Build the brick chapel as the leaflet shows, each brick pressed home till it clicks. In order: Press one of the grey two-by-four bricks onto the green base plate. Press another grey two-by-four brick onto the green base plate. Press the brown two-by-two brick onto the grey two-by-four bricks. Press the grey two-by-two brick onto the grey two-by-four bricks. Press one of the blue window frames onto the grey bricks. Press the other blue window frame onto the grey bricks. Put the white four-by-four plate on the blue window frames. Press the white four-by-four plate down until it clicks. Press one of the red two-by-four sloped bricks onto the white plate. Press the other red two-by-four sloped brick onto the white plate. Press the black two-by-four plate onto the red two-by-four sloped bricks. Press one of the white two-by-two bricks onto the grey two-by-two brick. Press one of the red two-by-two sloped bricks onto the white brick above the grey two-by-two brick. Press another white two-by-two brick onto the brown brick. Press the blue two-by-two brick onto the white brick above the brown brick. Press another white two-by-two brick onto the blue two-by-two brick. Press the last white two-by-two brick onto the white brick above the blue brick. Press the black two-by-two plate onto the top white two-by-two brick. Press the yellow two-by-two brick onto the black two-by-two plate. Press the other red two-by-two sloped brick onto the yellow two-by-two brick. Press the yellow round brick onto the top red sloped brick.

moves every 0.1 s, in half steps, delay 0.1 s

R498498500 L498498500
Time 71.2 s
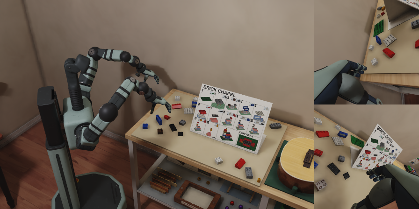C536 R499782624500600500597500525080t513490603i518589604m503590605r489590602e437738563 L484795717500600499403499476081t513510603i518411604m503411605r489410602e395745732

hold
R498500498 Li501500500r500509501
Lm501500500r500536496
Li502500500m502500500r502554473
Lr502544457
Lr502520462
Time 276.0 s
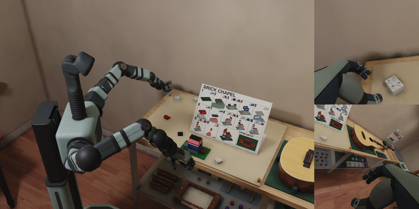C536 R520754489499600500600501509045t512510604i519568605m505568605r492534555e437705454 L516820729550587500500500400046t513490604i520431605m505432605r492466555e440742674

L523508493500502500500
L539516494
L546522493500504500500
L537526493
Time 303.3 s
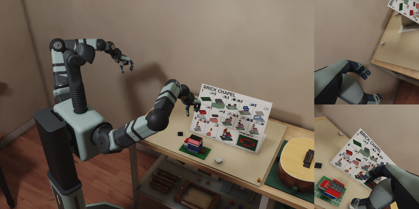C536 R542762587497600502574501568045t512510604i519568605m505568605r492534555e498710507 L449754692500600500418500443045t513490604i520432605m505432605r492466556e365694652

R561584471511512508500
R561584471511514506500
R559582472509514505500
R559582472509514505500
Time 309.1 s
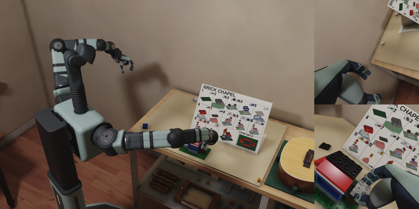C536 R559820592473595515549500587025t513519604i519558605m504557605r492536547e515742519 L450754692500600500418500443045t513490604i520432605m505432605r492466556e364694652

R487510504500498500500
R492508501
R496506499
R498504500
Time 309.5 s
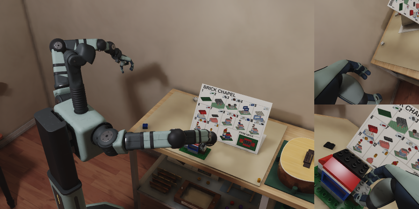C536 R558822593473595515548500588025t513519604i519558605m504557605r492537547e515743520 L450754692500600500418500443045t513490604i520432605m505432605r492466556e364694652

R498504500
Rt501529489m501486494
hold
hold
R496504497
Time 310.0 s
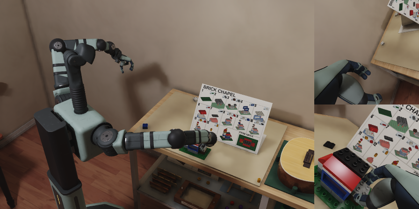C536 R558823593473595515548500588025t513519604i519558605m506557605r492537547e515743520 L450754692500600500418500443045t513490604i520432605m505432605r492466556e364694652

R496508497
R497512495
R497514493
R497518493
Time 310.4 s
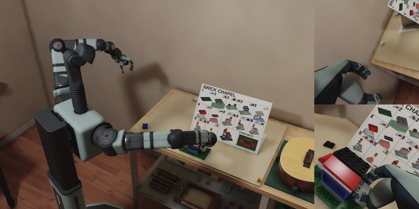C536 R558823593473595516548499588025t513519604i519557605m506557605r492537547e515744520 L449754692500600500418500443045t513490604i520432605m505432605r492466556e365694652

R497518493
hold
hold
R497516493
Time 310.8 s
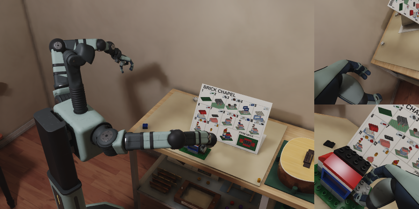C536 R558824593473595516548499588025t514519604i519558605m506557605r492537547e515744520 L449754692500600500418500443045t513490604i520432605m505432605r492466556e365694652

hold
R497514493t499522493i499488497m499490497
R497506495500500500500t499508498i500496499m500496499
R498500500t500499500i500501500m501500500
R498498500m500501500
Ri500501500
Rt499500500m500501500
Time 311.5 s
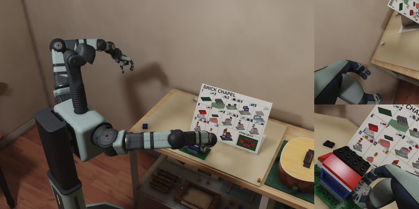C536 R558824593473595516548499588030t514517604i520559605m506559605r492537547e515744520 L450754692499600500418499443045t513490604i520432605m505432605r492466556e365694652

R498494500t500498500i500503500m500503500
R502482498t499494500i500507500m500507500r500499502
R506466499t499492500i500509500m499510500r500498505
R512446512500496500500t499495500i500506500m499507500r500498505
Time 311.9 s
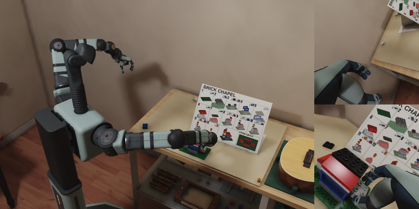C536 R559820593473595516548499588041t513512604i520566605m506566605r492535549e515742519 L450754692499600500418499443045t513490604i520432605m505432605r492466556e364694652

R518430531500492500500r500498505
R519424551500490500500r500499504
R512426567500488500500
R490436577500486500500r500500502
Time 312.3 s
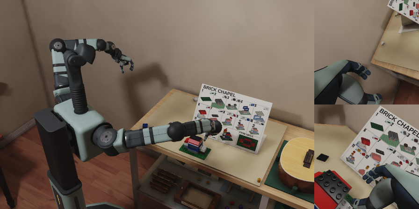C536 R563805603472595514541499591046t513510604i520568605m505569605r492533554e514737530 L450754692500600500418500443045t513490604i520432605m505432605r492466556e364694652

R466448580500486500500
R443468572500488500500
R425486566500488498500e494488525
R416496562500488498500e495490521
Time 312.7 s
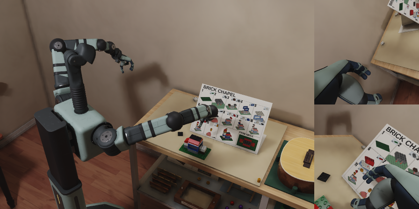C536 R552797620471595511532499595046t513510604i520568605m505569605r492533555e513733539 L450754692500600500418499443045t513490604i520432605m505432605r492466556e364694652

R412502558500488500500e494492523
R411506553500488500500
R409510551500486500500
R408516545500486500500
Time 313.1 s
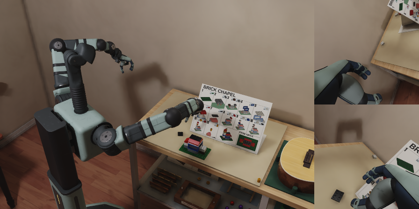C536 R532799632470595507522499597046t513510604i520568605m505569605r492533555e511731543 L450754692500600500418499443045t513490604i520432605m505432605r492466556e364694652

R405520540500488500500
R408524535500488500500
R406526532500488500500
R406528532500488500500
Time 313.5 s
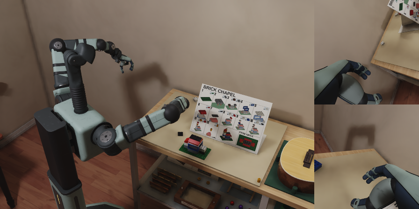C536 R512804640470595504513500599046t513510604i520568605m505569605r492533555e509730550 L449754692500600500418500443045t513490604i520432605m505432605r492466556e364694652

R406528530500488500500e492514537
R404528530500488500500e492518539
R406528530500488500500
R406530530500488500500
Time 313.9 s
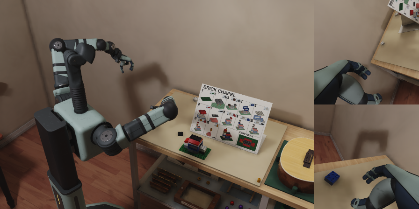C536 R491811647469595501503500600046t513510604i520568605m505569605r492533555e507733559 L450754692500600500418500443045t513490604i520432605m505432605r492466556e364694652

R415532526502490500500
R443530516502494500500
R473526506
R490514499
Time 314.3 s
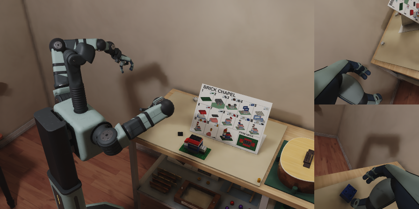C536 R478818652469595500499500600046t513510604i520568605m505569605r492533555e504736566 L449754693500600500418500443045t513490604i520432605m505432605r492466556e364694652

hold
hold
hold
hold
hold
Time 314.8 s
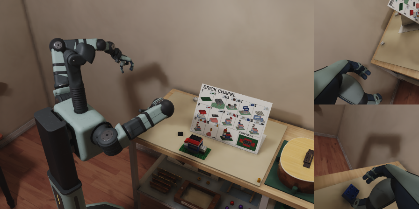C536 R477818651469595500499500600046t513510604i520568605m505569605r492533555e504737566 L449754692500600500418500443045t513490604i520432605m505432605r492466556e364694652

R503498496
hold
hold
hold
R496512501500502500500
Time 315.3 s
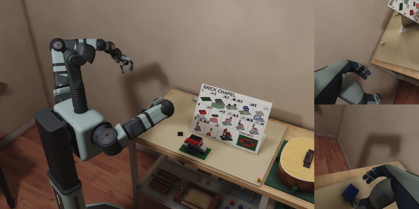C536 R478818651469595500499500600046t513510604i520568605m505569605r492533555e504737566 L449754692500600500418500443045t513490604i520432605m505432605r492466556e364694652

R493530503500504500500
R490542502500504500500
R488544502500504500500
R488536500
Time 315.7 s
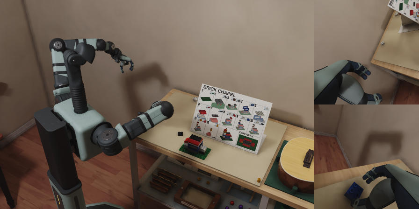C536 R476826652469595500502500600046t513510604i520568605m505569605r492533555e503742569 L449754693500600500418500443045t513490604i520432605m505432605r492466556e364694652

R490524499
R494510497
hold
hold
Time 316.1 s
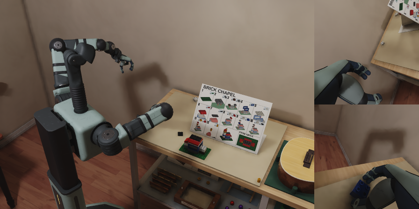C536 R475830653469595501502500600046t513510604i520568605m505569605r492533555e503744570 L449754692500600500418500443045t513490604i520432605m505432605r492466556e364694652

R501498496500502500500t500504500i500497500m500497500
Rt500505500i500495500m500495500
R500498498t500505500m500495500
Rt500504500i500495500m500495500
Rt500504500i500495500m500495500
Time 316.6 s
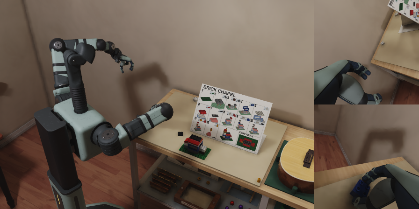C536 R475830652469595501503500600037t513514604i520564605m505564605r492533555e503744570 L449754692500600500418500443045t513490604i520432605m505432605r492466556e364694652

R500496498t500504500i500495500m500495500
R500482498t500504500i500495500m500495500
R503466494t500504500i500494500m500495500
R517450482500502500500t500501500i500499500m500499500
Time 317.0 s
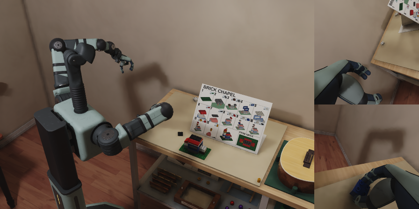C536 R475827653469595501503500600029t513517605i520559606m505559605r492533555e503741569 L449754693500600500418499443045t513490604i520432605m505432605r492466556e364694652

R537442469500506500500t501513497i499495498m500495498r500500499
R559446454500510500500t502525493i499490497m500490496r500500497e523468441
R571456444500512500500t503531489i498485495m500486494e527478429
R578460439500514500500
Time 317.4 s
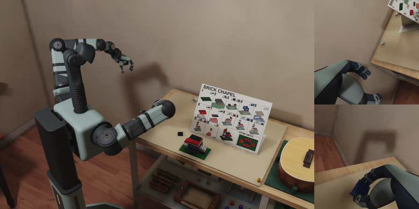C536 R483817647469595502507500600027t513519604i520558605m505558605r492534554e506735561 L449754693500600500418500443045t513490604i520432605m505432605r492466556e364694652

R580462439500514500500t503530489i498483495m499484494r500500498
R580462439500512500500r500500498
R578462441500512500500r500500498
R576462441500514500500
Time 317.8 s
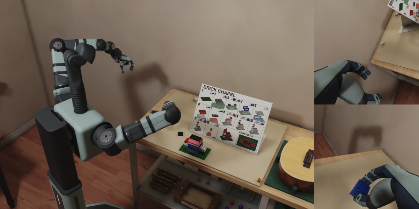C536 R503808632470595506519500598025t513519604i519557605m505557605r492534551e511729540 L450754692500600500418500443045t513490604i520432605m505432605r492466556e364694652

R578466439500514500500t503531488m499485494r500500498
R580470439500514500500
R582474439498514500500e501504450
R582480437498514500500r500501498e501508454
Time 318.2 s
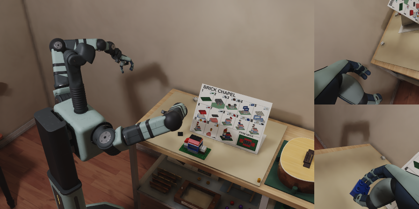C536 R521801620471595509529500596025t513519604i519557605m505557605r492534549e511727526 L450754692500600500418500443045t513490604i520432605m505432605r492466556e364694652

R582486437500514500500
R582490437500514500500
R582494437500512500500
R582498437500512500500r500501500
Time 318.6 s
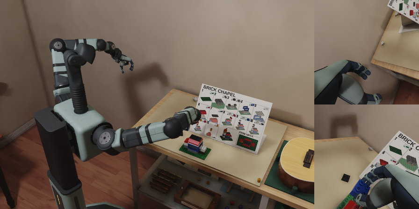C536 R540798606471595512539500592025t513519604i519557605m505557605r492535547e511729518 L450754692500600500418500443045t513490604i520432605m505432605r492466556e364694652

R580502439500514500500
R575520443498514500500
R566540449498514498500
R539556469500510498500
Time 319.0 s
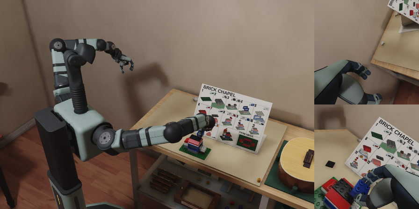C536 R558801593473595515548500588025t513519604i519557605m505557605r492535547e512733516 L450754692500600500418500443045t513490604i520432605m505432605r492466556e364694652

R512560488
R496548497500502500500
R493532503
R493516503
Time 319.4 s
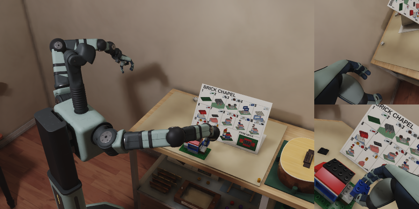C536 R561813591473595516551500586025t513519604i519557605m505557605r492535547e514739517 L450754692499600500418499443045t513490604i520432605m505432605r492466556e364694652

hold
hold
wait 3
R496498501
hold
